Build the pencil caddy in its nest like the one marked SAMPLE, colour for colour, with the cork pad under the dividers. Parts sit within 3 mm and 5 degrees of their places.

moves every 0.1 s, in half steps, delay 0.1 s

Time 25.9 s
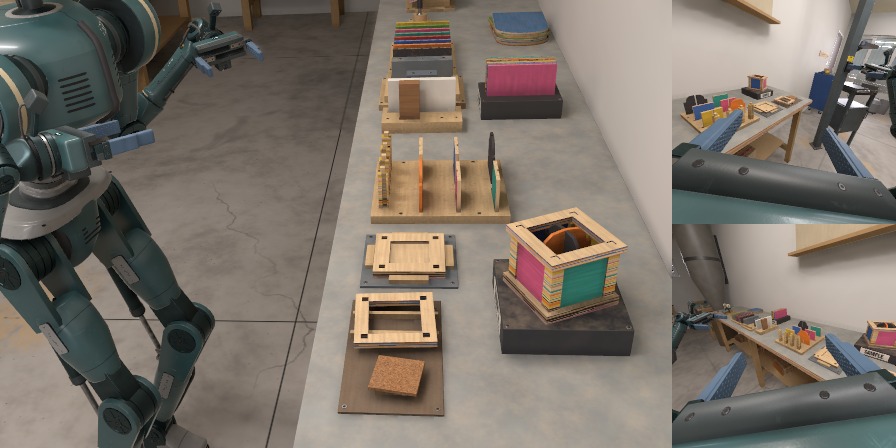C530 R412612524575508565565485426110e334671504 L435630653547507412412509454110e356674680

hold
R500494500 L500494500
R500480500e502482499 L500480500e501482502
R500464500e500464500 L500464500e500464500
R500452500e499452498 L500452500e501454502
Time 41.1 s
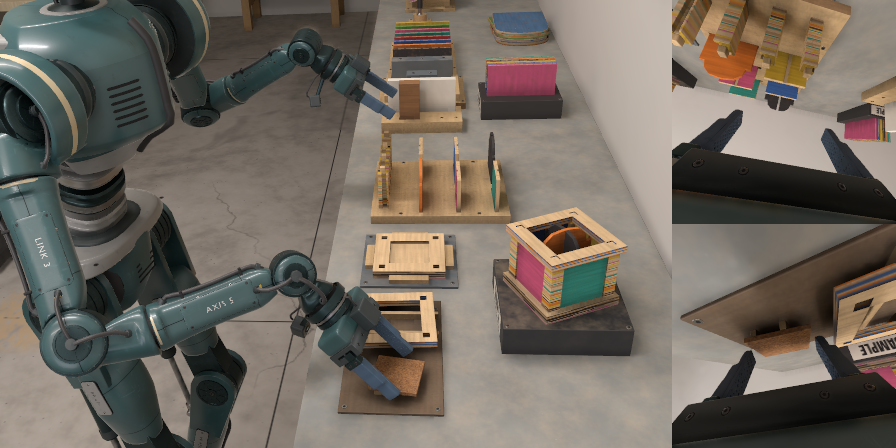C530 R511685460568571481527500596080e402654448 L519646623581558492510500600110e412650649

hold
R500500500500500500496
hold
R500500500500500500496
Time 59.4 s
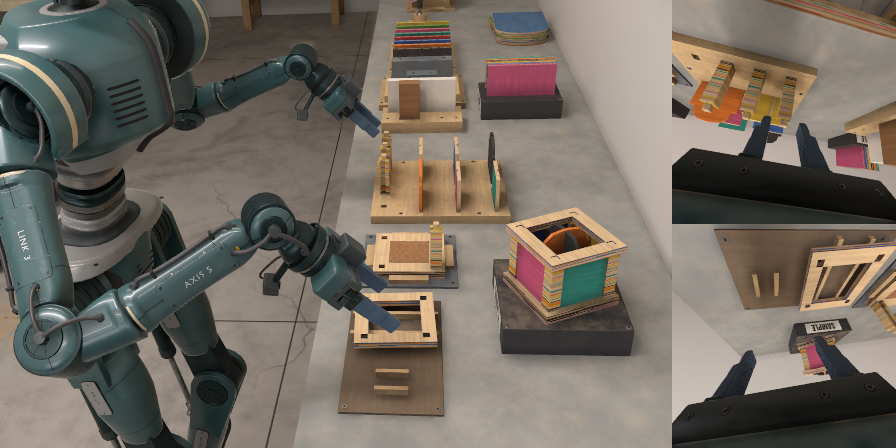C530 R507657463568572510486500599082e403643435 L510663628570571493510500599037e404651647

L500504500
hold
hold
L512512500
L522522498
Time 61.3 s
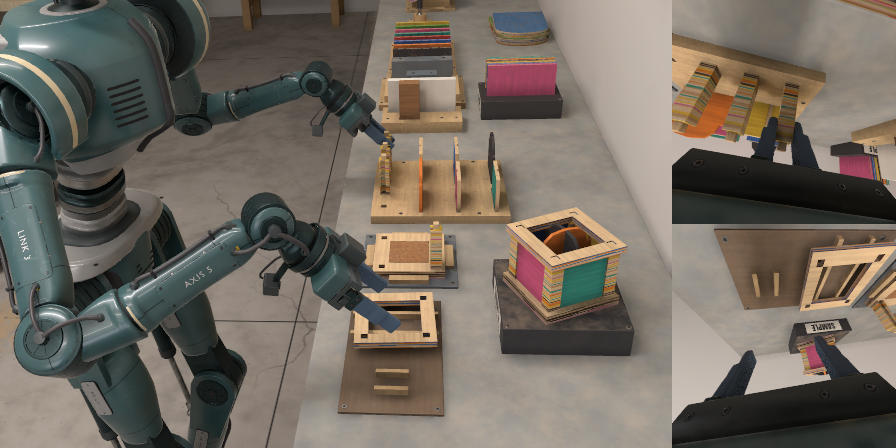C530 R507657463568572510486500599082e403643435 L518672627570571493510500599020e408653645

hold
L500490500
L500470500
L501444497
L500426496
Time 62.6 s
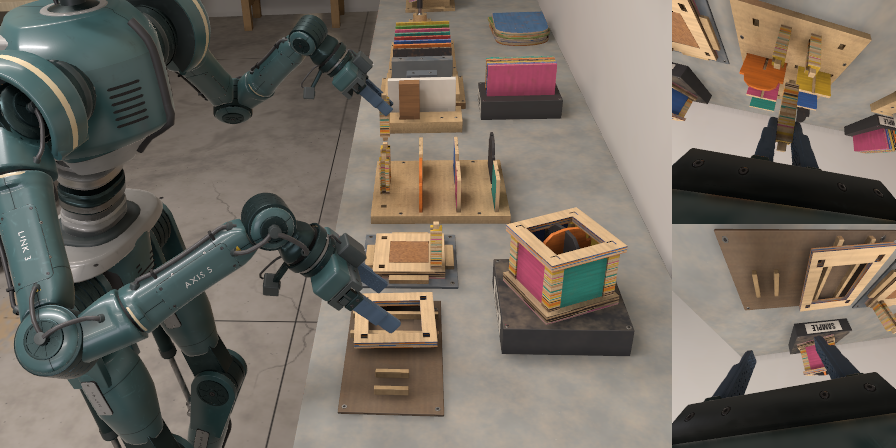C530 R507657463568572510486500599082e403643435 L515642604570571494509500600020e431649647

L489518390e552522438
L491518389e549524431
L490520391e541526424
L490518391500502500500
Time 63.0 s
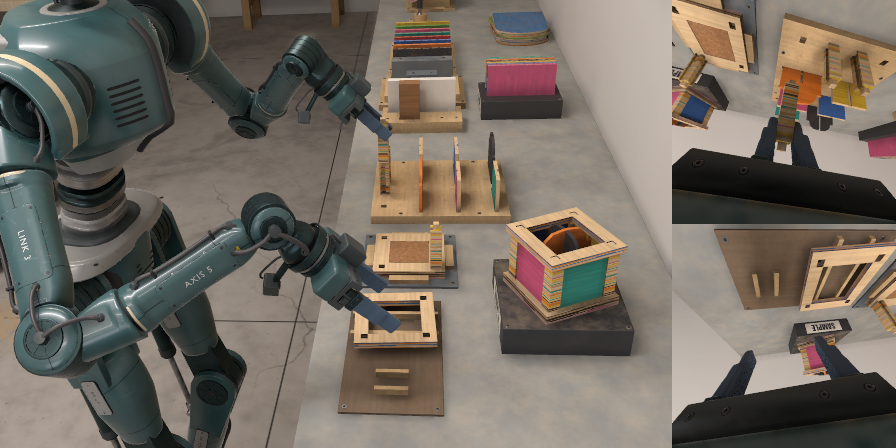C530 R507657463568572510486500599082e403643435 L514645581570571494509500600020e442653635

L489518390
L490518391
L490520391
L492522393
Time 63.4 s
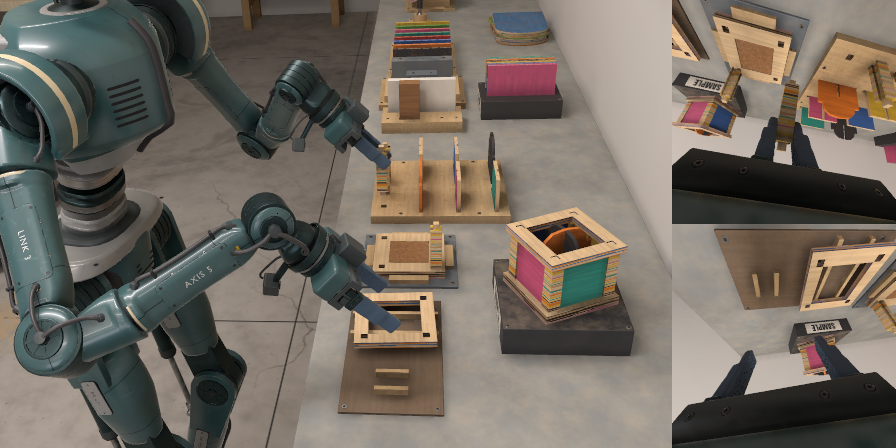C530 R507657463568572510486500599082e403643435 L512649558570571494509500600020e449657617

L490528394
L490538398
L492548414e497504448
L495554438
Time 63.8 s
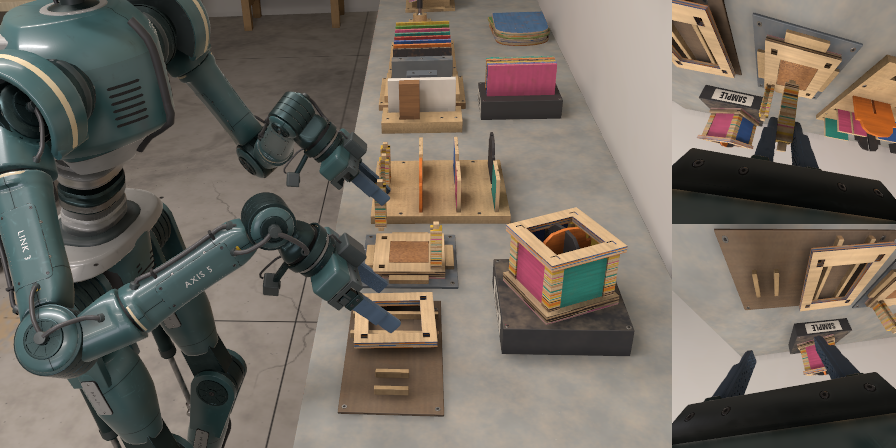C530 R507657463568572510486500599082e403643435 L510655537570571494509500600020e450659600

L497550464
L496544486
L498528497
L498514501
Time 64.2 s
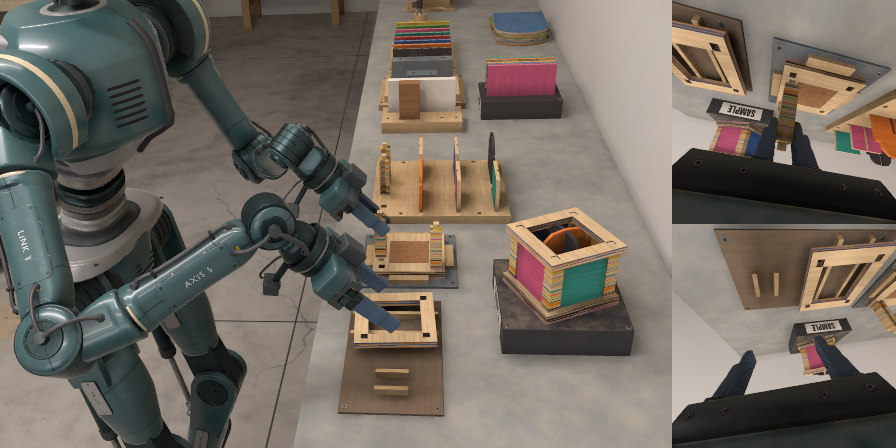C530 R507657463568572510486500599082e403643435 L509665530570571493509500600020e448660597

hold
L501500502
hold
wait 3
L502500499499500498500
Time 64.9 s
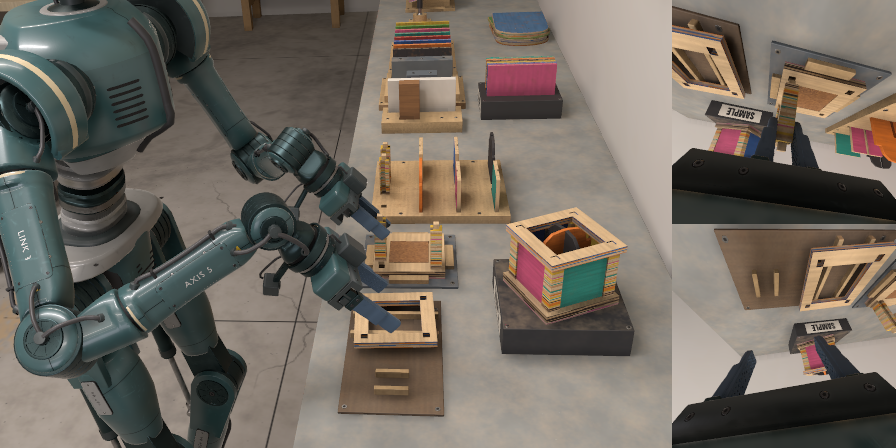C530 R507657463568572510486500599082e403643435 L509666530570571493510500600020e447661597

L502504499
L500508500
L498510501
L498510501
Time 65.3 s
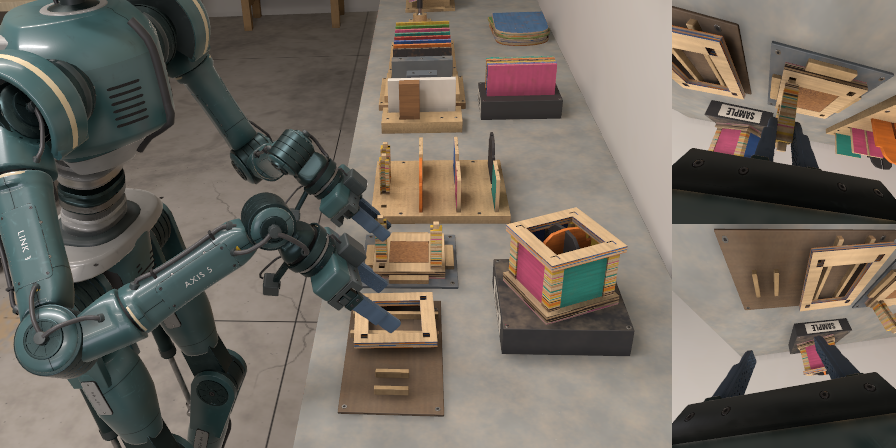C530 R507657463568572510486500599082e403643435 L509667530571570493510501600020e447661598

L500512500
L500512500
L500510500
L500508500
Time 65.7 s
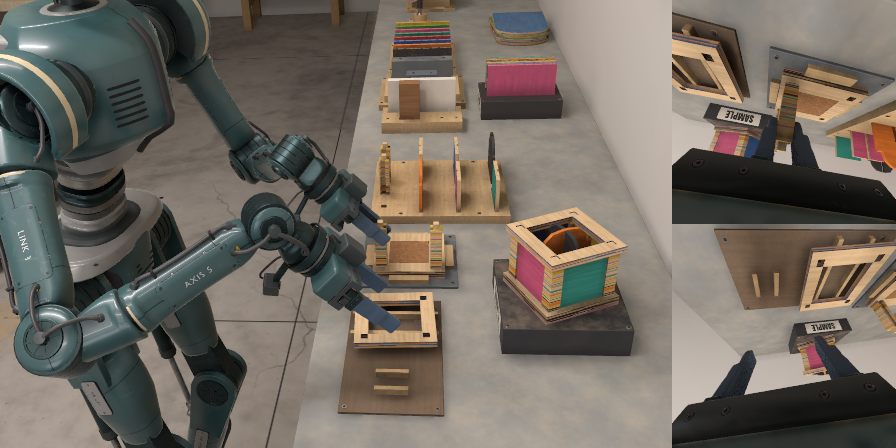C530 R507657463568572510486500599082e403643435 L509669530571571493510501600020e446661598

L500506500
hold
hold
L500502500500500500517
hold
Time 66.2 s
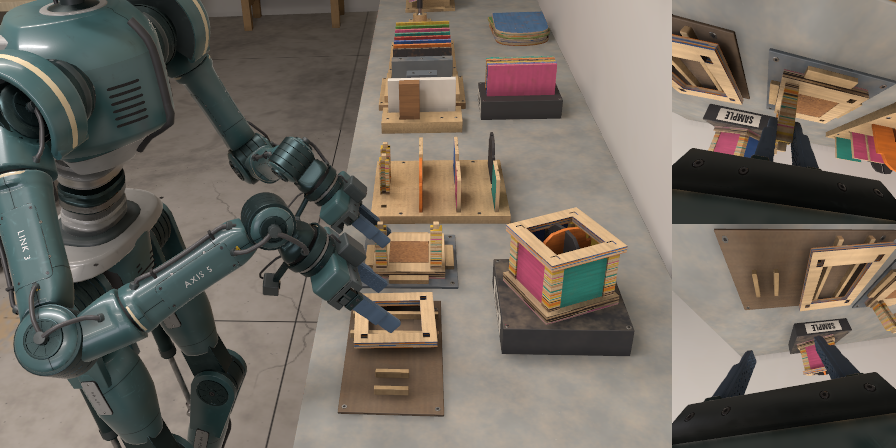C530 R507657463568572510486500599082e403643435 L509670530571570493510501600020e446661599

hold
hold
L494492501
L480478502
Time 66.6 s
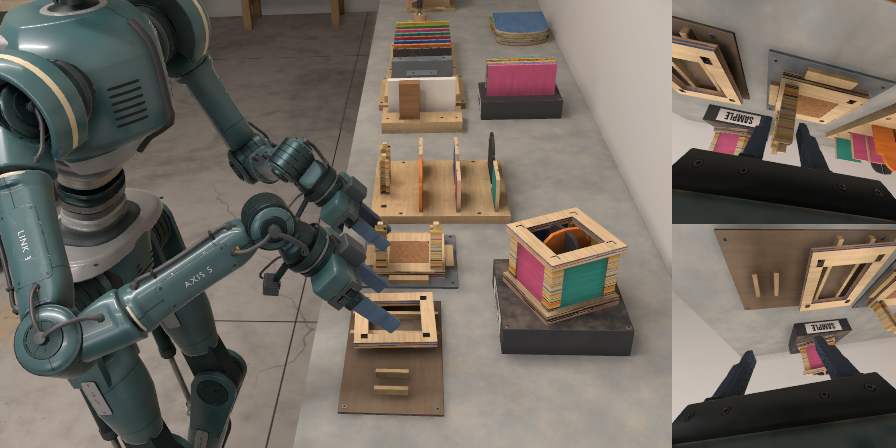C530 R507657463568572510486500599082e403643435 L509670530571570493510501600037e446662599

L463462504
L451446508
L458446530
L475454564e503498540
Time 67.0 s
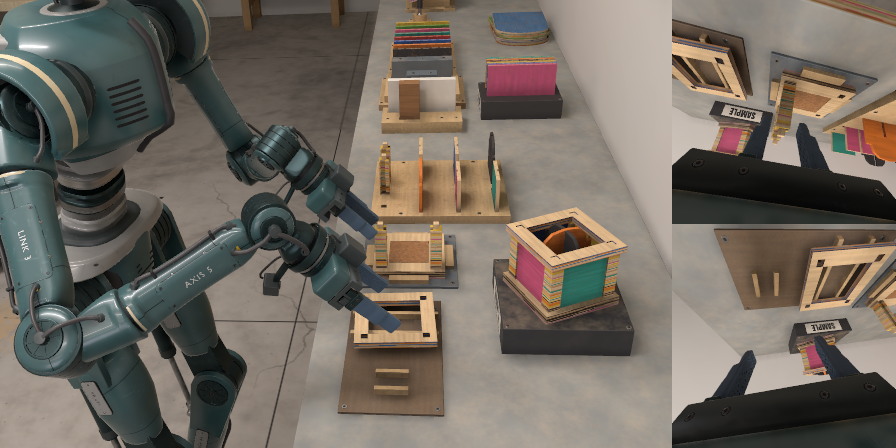C530 R507657463568572510486500599082e403643435 L502663531571570492509501600037e445662598

L501470591e503494571
L523486603501500502500
L531498605
L532502607
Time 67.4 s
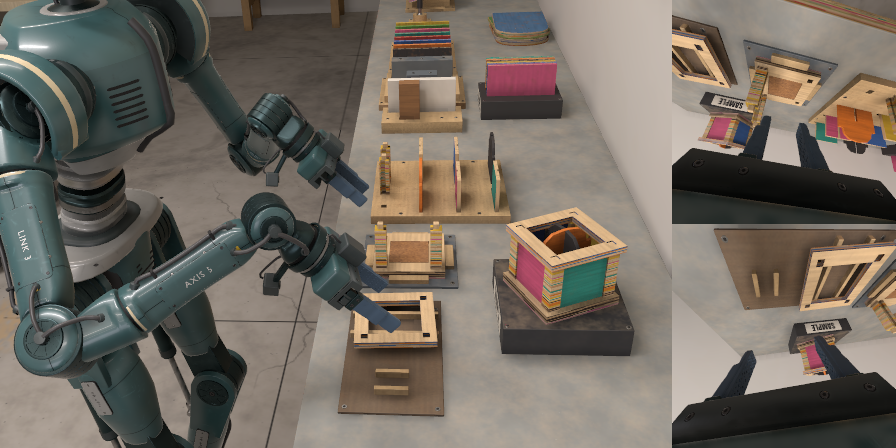C530 R507657463568572510486500599082e403643435 L501656548570571492510501600037e444661610

L527502607
L521500609500498500500
L512502609e460462604
L503502610
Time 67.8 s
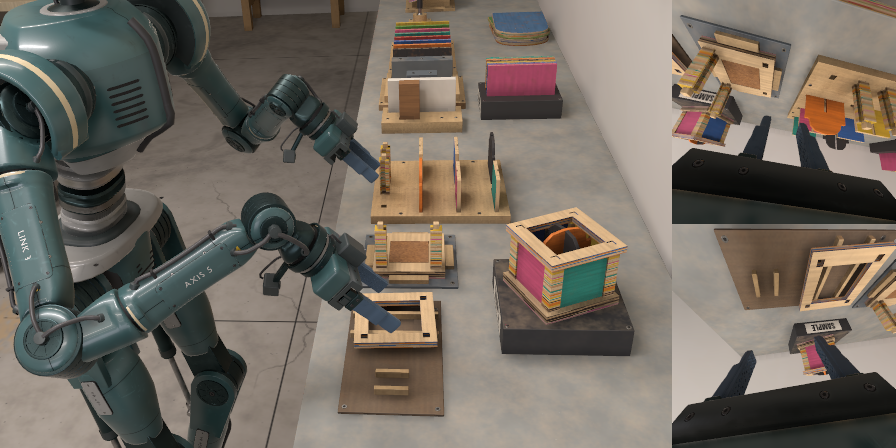C530 R507657463568572510486500599082e403643435 L507657570570571493510501600037e438657631

L496502610
L489500609
L486502609
L486504609
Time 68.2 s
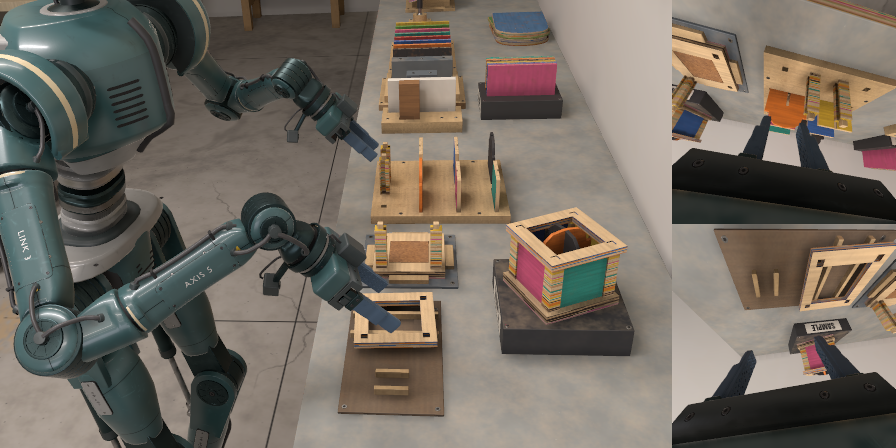C530 R507657463568572510486499599082e403643435 L506657593570571493510500600037e426646652

L492510596
L506522576
L517528548
L522528522
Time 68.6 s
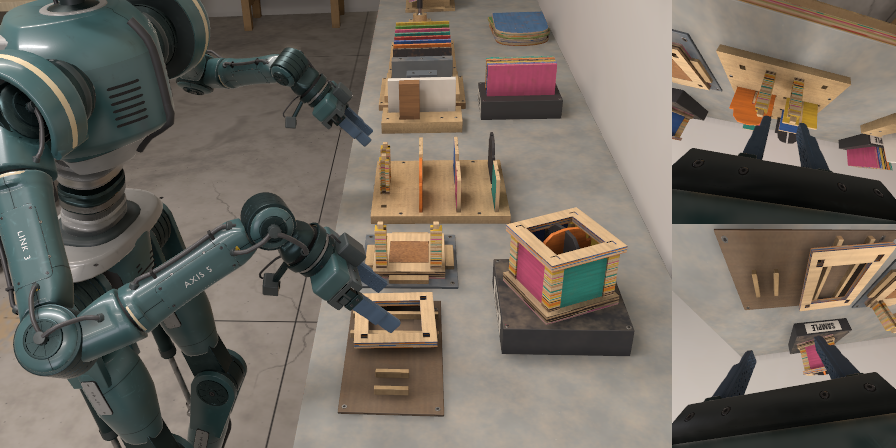C530 R507657463568572510486500599082e403643435 L505660612570571493510500599037e410636662

L518520503
hold
L502502499
hold
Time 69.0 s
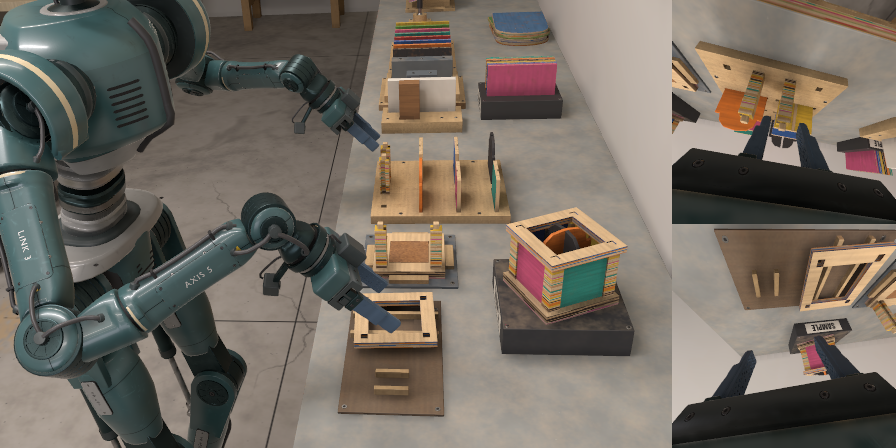C530 R507657463568572510486500599082e403643435 L509664614570571493510500600037e411637661

hold
L509512499
L520524498499500503500
L527530498
L527528498500500500500
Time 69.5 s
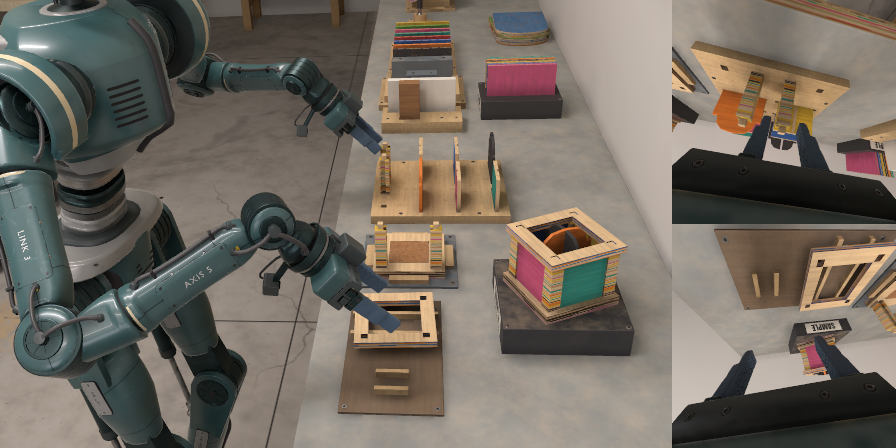C530 R507657463568572510486500599082e403643435 L511667614569572493510500600037e412637661

L522524498
L516518500
L509510499
hold
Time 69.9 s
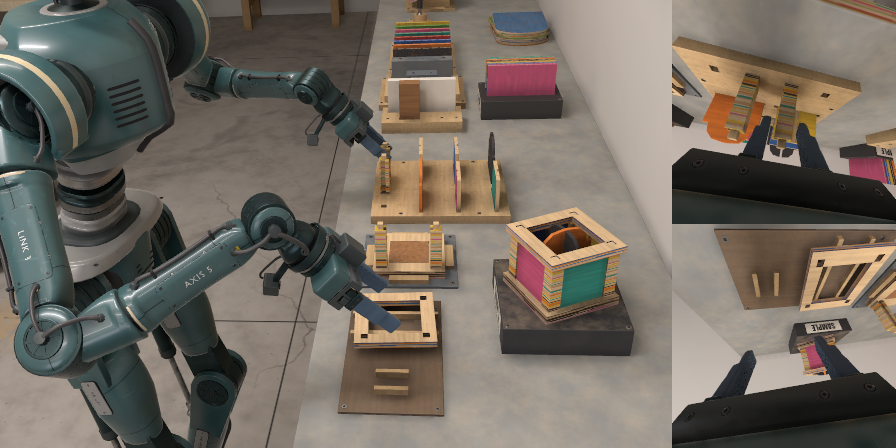C530 R507657463568572510486500599082e403643435 L515672613569572493510500600037e416640659

hold
hold
L500500500500500500464
hold
hold
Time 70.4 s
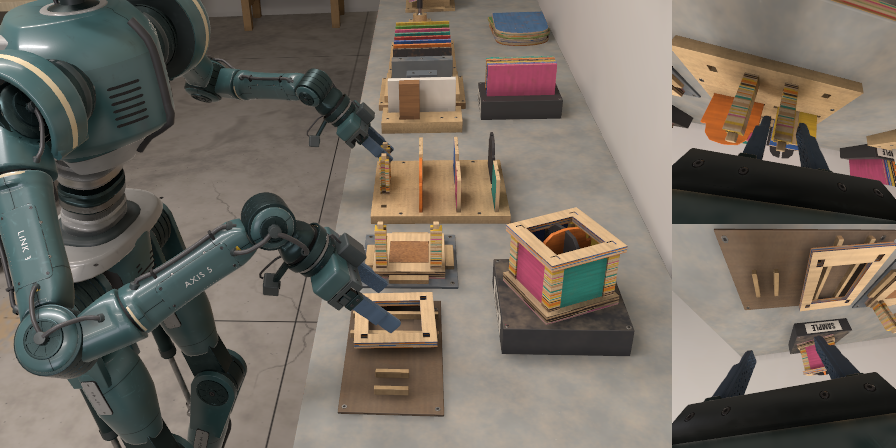C530 R507657463568572510486500599082e403643435 L516672613569572493510500600033e416640659

hold
hold
hold
L500490500
L500470500
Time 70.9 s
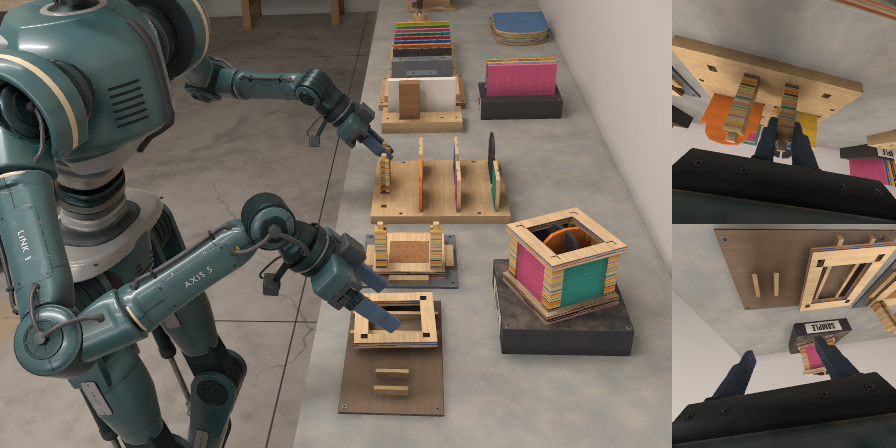C530 R507657463568572510486500599082e403643435 L516672613569572493510500600020e416640659

L501446497
L502426496500502500500
L505414485500510500500
L510406470500520500500
